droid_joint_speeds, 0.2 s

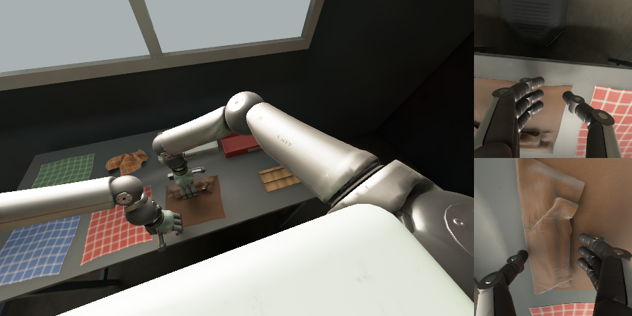R joints 86 -12 -123 65 -59 10 -9, 512 89 852, -1 0 -100, -100 0 1, 82, tips 0 -51 145, 23 49 147, 0 49 147, -23 49 147. L joints 78 43 -112 126 -70 -25 80, 340 186 866, 0 0 -100, 0 100 0, 30, tips 0 25 145, 23 -23 147, 0 -23 147, -23 -22 147. Torso joints 826. Base. Head -18 54. Camera 125 -21 1543, 56 -18 -81, -31 -95 0

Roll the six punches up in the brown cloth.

[0.00, 0.01, 0.02, 0.06, -0.01, -0.03, 0.03, 0.28, 0.000, 0.000, 0.000, 0.000, 0.000, 0.000, 0.000, 0.000, 0.000, 0.000, 0.000, 0.000, 0.00, 0.00, 0.00, 0.00, 0.00, 0.00, 0.00, 0.76, 0.000, 0.000, 0.000, 0.000, 0.000, 0.000, 0.000, 0.000, 0.000, 0.000, 0.000, 0.000, 0.000, 0.000, 0.000, 0.00, 0.00, 0.00]
